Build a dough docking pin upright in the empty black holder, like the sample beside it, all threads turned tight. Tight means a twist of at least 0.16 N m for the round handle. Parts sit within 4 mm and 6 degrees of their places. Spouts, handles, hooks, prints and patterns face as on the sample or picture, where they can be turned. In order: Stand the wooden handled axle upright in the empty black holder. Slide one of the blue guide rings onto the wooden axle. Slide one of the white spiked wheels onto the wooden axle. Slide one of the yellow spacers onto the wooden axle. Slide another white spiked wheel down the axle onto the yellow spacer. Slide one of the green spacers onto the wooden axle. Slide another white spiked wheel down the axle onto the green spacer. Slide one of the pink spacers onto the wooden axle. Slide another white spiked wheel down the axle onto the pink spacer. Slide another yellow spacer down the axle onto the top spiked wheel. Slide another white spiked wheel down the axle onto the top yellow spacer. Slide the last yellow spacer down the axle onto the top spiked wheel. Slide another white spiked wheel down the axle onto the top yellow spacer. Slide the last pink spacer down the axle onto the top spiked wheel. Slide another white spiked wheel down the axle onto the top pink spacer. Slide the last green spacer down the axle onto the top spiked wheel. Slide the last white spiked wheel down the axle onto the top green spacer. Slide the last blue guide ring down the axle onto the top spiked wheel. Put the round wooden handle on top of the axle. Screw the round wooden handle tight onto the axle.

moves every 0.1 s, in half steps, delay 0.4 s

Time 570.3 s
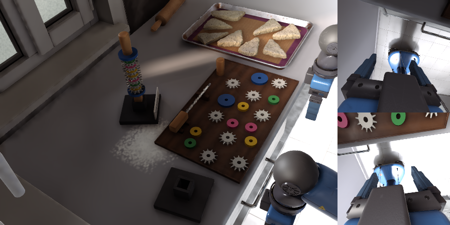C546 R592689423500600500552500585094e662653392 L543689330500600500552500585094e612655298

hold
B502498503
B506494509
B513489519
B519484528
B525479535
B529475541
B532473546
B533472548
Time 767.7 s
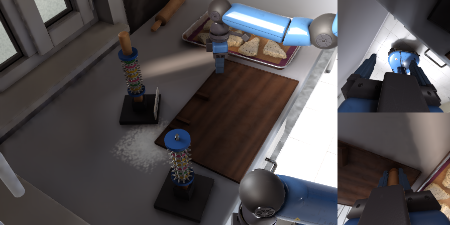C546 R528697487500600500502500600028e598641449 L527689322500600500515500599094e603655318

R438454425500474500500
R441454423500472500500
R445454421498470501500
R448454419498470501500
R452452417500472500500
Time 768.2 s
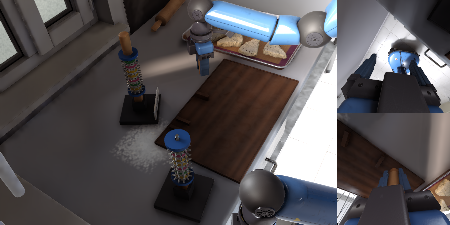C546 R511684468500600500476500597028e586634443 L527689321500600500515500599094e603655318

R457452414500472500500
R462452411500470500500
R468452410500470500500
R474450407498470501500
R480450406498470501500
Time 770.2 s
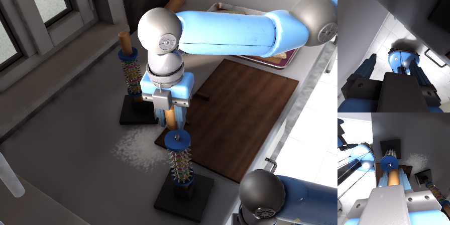C546 R490637369500600500405500530028e564597395 L527689321500600500515500599094e603655318

hold
hold
hold
R500502500
R500504500
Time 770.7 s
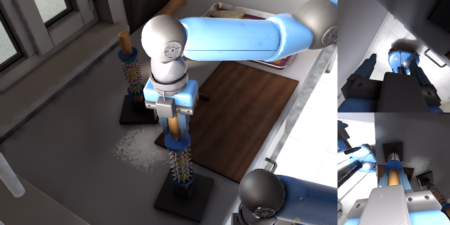C546 R491639366500600500405500530028e564598393 L527689322500600500515500599094e603655318

R501506502
R501506502
R502506499
R502506499
R500508500
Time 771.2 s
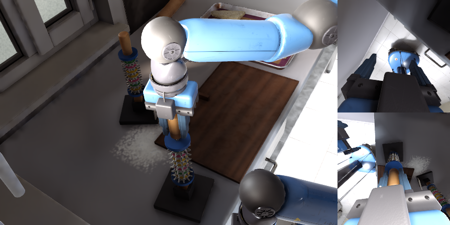C546 R491639366500600500405500530028e564597393 L527689321500600500515500599094e603655318

R500508500
R500506500
R500506500
R500508500
R500500500
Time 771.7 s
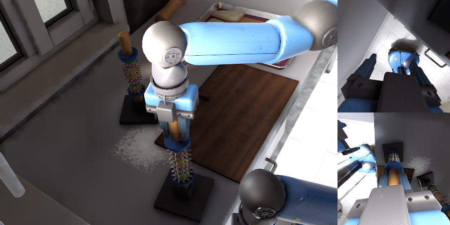C546 R491642366500600500405500530028e565598393 L527689321500600500515500599094e603655318

hold
hold
hold
hold
hold
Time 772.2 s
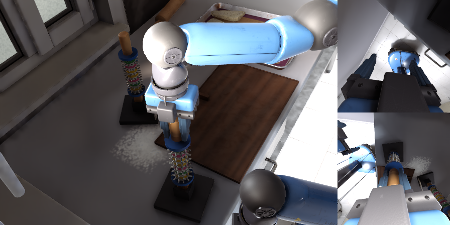C546 R491642366500600500405500530028e565598393 L527689321500600500515500599094e603655318

R500500500500542500500
R500500500500584500500
R500500500500598500500
R500500500500598500500
R501500502500600500500
R501500502499600498500
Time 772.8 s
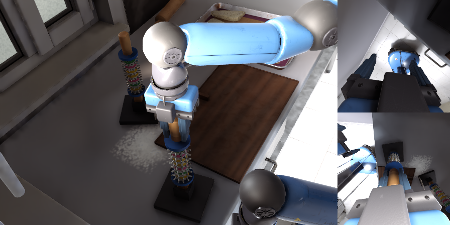C546 R491642366500600500410500543028e565598393 L527689321500600500515500599094e603655318

R500500500499600498500
R502500499502600499500
R502500499500598500500
R502502499500598500500
R502502499499600498500
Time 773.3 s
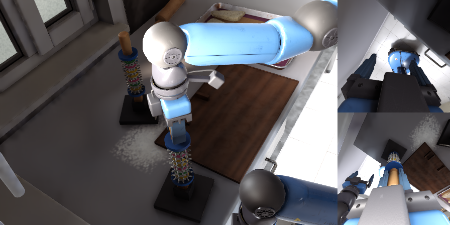C546 R491642366500600500482500598028e565599393 L527689321500600500515500599094e603655318

R502502499499600498500
R500502500500600500500
R500502500500600500500
R500502500500600500500
R500502500500600500500
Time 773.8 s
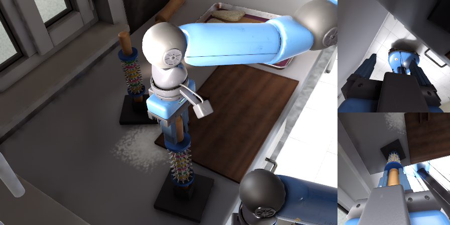C546 R491642366500600500570500572028e565598393 L527689322500600500515500599094e603655318

R500502500500598500500
R502502499500598500500
R502502499500600500500
R500502500500592500500
R500502500499558498500
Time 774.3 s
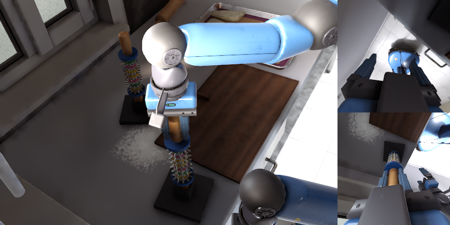C546 R491642366500600500599500484028e565598393 L527689321500600500515500599094e603655318

hold
hold
hold
R502502499500500500511
hold
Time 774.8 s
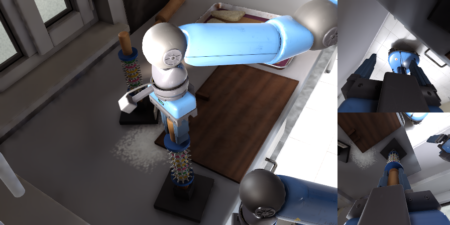C546 R491642366500600500556500417028e565598393 L527689321500600500515500599094e603655318

hold
hold
hold
hold
R500498500498474501500
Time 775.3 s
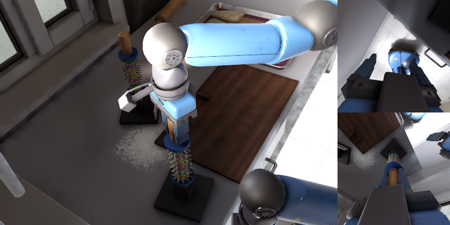C546 R491642366500600501555501416035e565598393 L527689321500600500515500599094e603655318

R501498502498430501500
R501498502500402500500
R500498500500394500500
R500498500500392500500
R500500500500392500500
R500500500500390500500
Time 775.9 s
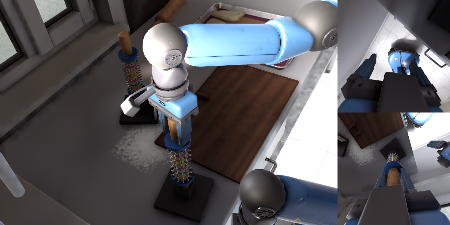C546 R491642366500600500574500433039e565599393 L527689321500600500515500599094e603655318

R502498499500392500500
R503498501500392500500
R501500502500392500500
R500500500500392500500
R500500500500392500500
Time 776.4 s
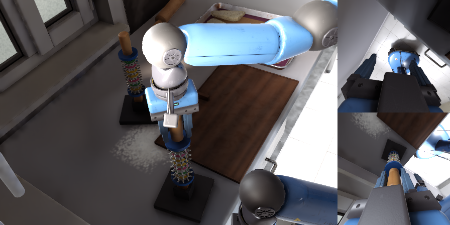C546 R491642366500600500596500530039e565599393 L527689321500600500515500599094e603655318

R500500500500392500500
R500500500500392500500
R502498499500392500500
R502498499500390500500
R500500500500390500500
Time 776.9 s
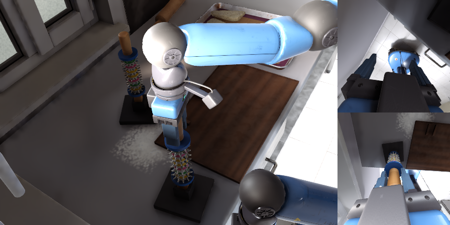C546 R491642366500600500523500597039e565599393 L527689321500600500515500599094e603655318

R500500500500392500500
R501500502500392500500
R501500502500392500500
R500500500500392500500
R502498499500392500500
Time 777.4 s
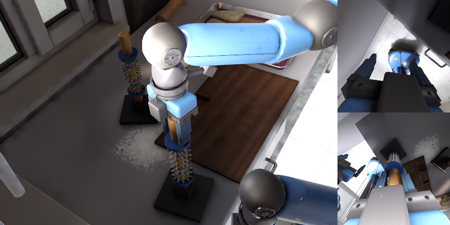C546 R491642366500600500428500569039e565598393 L527689321500600500515500599094e603655318

R502498499500392500500
R500500500500392500500
R500500500498392501500
R500498500498392501500
R501500502500392500500
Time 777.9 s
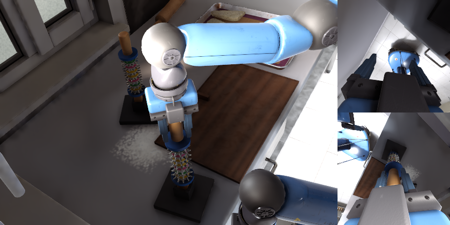C546 R491642366500600500404500473039e565598393 L527689321500600500515500599094e603655318

R501500502500392500500
R502500499500416500500
R502498499500460500500
hold
hold
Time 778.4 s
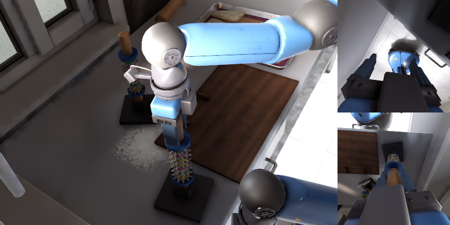C546 R491642366500600500475500403039e565598393 L527689321500600500515500599094e603655318

R500500500500502500461
hold
hold
hold
hold
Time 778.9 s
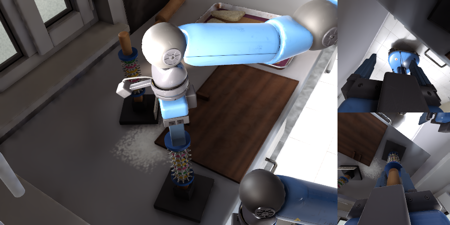C546 R491642366501600500513500401039e565598393 L527689321500600500515500599094e603655318

hold
hold
hold
R500500500500546500500
R500500500500592500500
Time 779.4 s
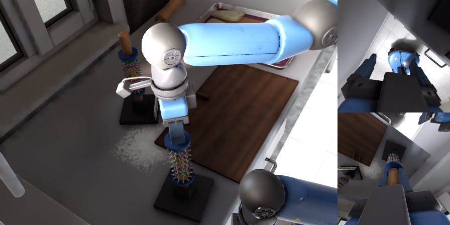C546 R491642366501600500513500401028e565598393 L527689321500600500515500599094e603655318

R500500500500606500500
R500500500500608500500
R500500500500608500500
R503500501500608500500
R503500501500608500500
R500500500502608499500
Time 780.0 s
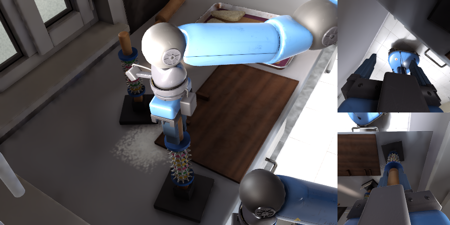C546 R491642366500600500450500414028e565598393 L527689321500600500515500599094e603655318

R500500500502608499500
R502500499500610500500
R502500499500610500500
R500500500500608500500
R500500500499608498500
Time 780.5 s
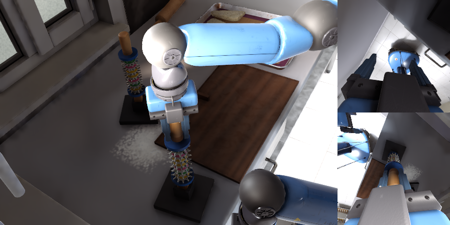C546 R491642366500600500400500499028e565599393 L527689321500600500515500599094e603655318

R500500500499608498500
R502500499500608500500
R502500499500608500500
R500500500499610498500
R500500500499610498500
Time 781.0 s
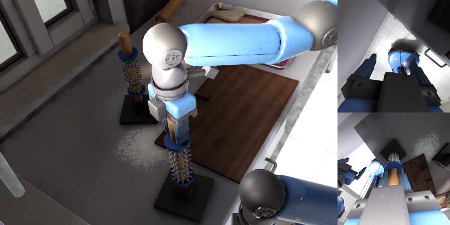C546 R491642366500600500449500586028e565599393 L527689322500600500515500599094e603655318

R502500499500608500500
R502500499500608500500
R500500500498608501500
R501500502498608501500
R500500500500608500500
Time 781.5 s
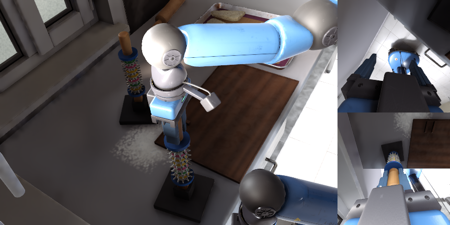C546 R491642366500600501549499587028e565598393 L527689321500600500515500599094e603655318

R500500500500608500500
R500500500500610500500
R500500500500610500500
R500500500500608500500
R502500499500600500500
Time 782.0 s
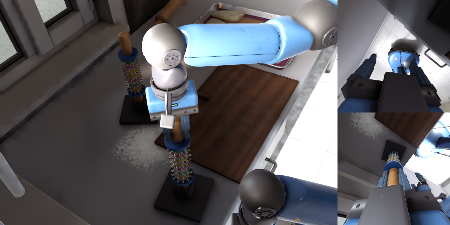C546 R491642366500600500600500503028e565598393 L527689321500600500515500599094e603655318

R502500499500562500500
R500500500500522500500
hold
hold
R500500500500500500511
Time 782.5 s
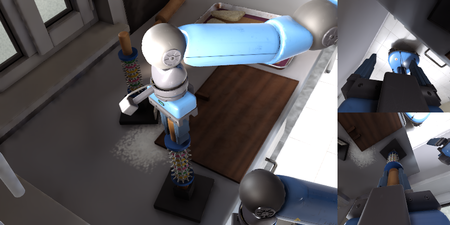C546 R491642366500600500558500419028e565598393 L527689321500600500515500599094e603655318

hold
hold
hold
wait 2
R502498499500492500500
R502498499500454500500
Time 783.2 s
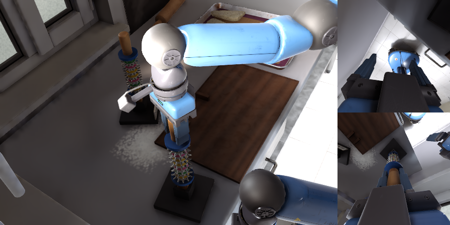C546 R491642366501600500555500416039e565598393 L527689321500600500515500599094e603655318

R500498500500412500500
R501500502498394501500
R501500502498392501500
R500500500500392500500
R500498500500392500500
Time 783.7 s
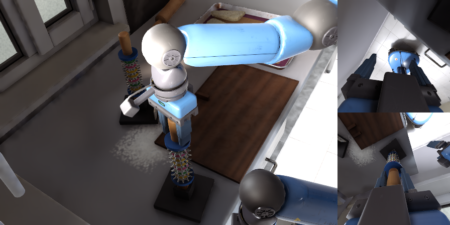C546 R491642366501600500574500432039e565598393 L527689321500600500515500599094e603655318

R502498499500392500500
R502500499500392500500
R502500499500390500500
R501500502500392500500
R501500502500392500500
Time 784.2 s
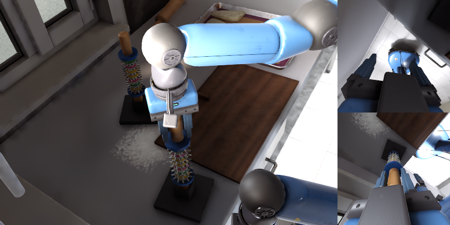C546 R491642366500600500596500529039e565598393 L527689321500600500515500599094e603655318

R500500500500392500500
R500498500500392500500
R500498500500392500500
R500500500500392500500
R500500500500392500500
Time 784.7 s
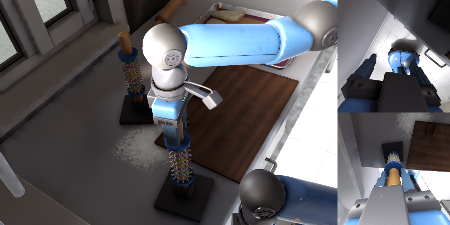C546 R491642366500600500523500597039e565599393 L527689321500600500515500599094e603655318

R502498499500392500500
R502498499500390500500
R500500500500390500500
R501500502500392500500
R501498502500392500500
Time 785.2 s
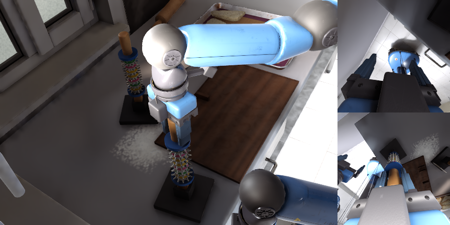C546 R491642366500600500428500569039e565599393 L527689321500600500515500599094e603655318

R500500500500392500500
R500500500500392500500
R502500499500392500500
R502498499500392500500
R500498500500392500500
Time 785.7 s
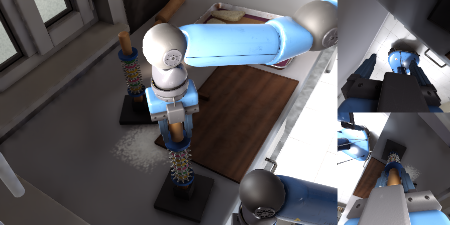C546 R491642366500600500404500472039e565599393 L527689321500600500515500599094e603655318

R500498500500392500500
R500500500500398500500
R500500500500438500500
R501500502500480500500
hold
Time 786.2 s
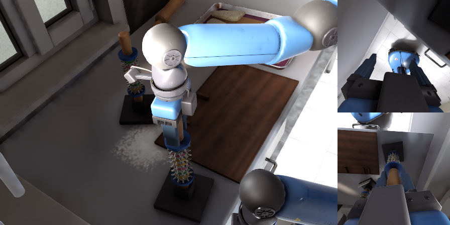C546 R491642366500600500475500403039e565598393 L527689321500600500515500599094e603655318

R502500499500500500461
hold
hold
hold
hold
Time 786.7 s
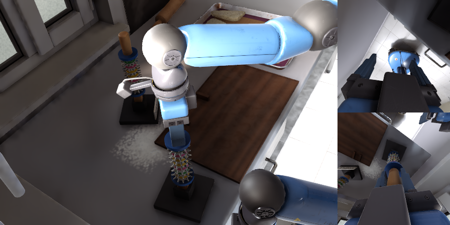C546 R491642366500600500513500401039e565599393 L527689321500600500515500599094e603655318

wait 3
R500498500500546500500
R500498500500592500500
R501498502500608500500
R501498502500608500500
R500498500500608500500
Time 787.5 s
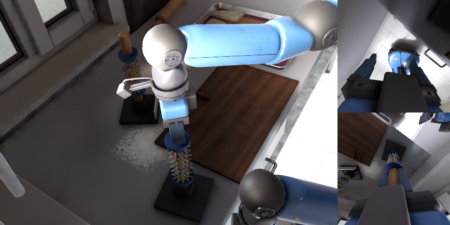C546 R491642366500600500513500401028e565599393 L527689321500600500515500599094e603655318

R502498499500608500500
R502498499500608500500
R502498499500610500500
R500498500500610500500
R500498500500608500500
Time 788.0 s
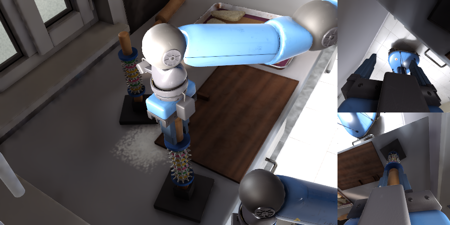C546 R491642366500600500426500433028e565598393 L527689321500600500515500599094e603655318

R500498500500608500500
R502498499500608500500
R502498499500608500500
R500500500500610500500
R500500500500610500500
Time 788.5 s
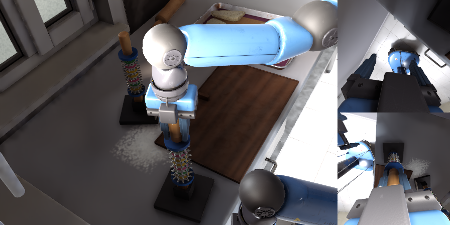C546 R491643366500600500405500530028e565599393 L527689321500600500515500599094e603655318

R502500499500608500500
R502500499500608500500
R500500500500608500500
R501500502500608500500
R501500502500608500500
